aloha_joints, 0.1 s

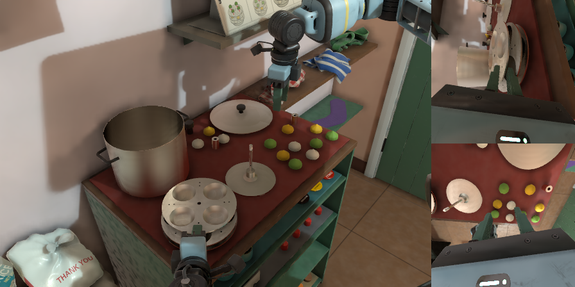R joints 117 71 -103 112 90 -83 49, 429 -379 179, 0 0 -100, -14 -99 0, 48. L joints 73 36 -87 85 -28 18 -6, 531 30 57, 30 -90 -33, -11 31 -94, 16. Torso joints 469. Base. Camera 305 495 699, 28 -75 -60, -95 -32 -4
[1.277, 0.634, -1.523, 1.475, -0.483, 0.312, -0.106, 0.15, 2.034, 1.235, -1.806, 1.951, 1.578, -1.455, 0.847, 0.43, 0.469, 0.000, 0.000, 0.000]

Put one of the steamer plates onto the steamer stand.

[1.278, 0.605, -1.525, 1.450, -0.485, 0.308, -0.105, 0.15, 2.034, 1.235, -1.806, 1.951, 1.578, -1.455, 0.847, 0.44, 0.469, 0.000, 0.000, 0.000]
